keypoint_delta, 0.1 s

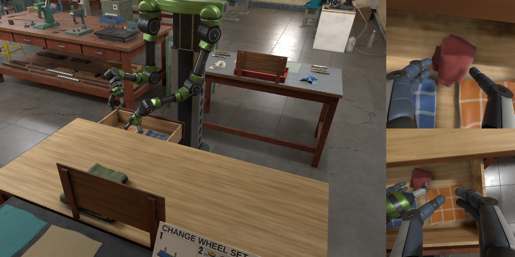R -495 970 1779, -17 90 -41, -93 -1 37, 18, tips 0 -19 145, 12 17 146, -12 17 147. L -374 1119 1668, -18 85 -49, -93 1 36, 73, tips 0 45 146, 12 -43 147, -12 -47 147. Base. Camera 1832, 2 53 85, 100 -3 0

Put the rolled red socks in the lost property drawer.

R500500500500500500500500500t500500501i500500500m500500500 L507479515490500505512499497t500507500i500493500m500496500 B500500500
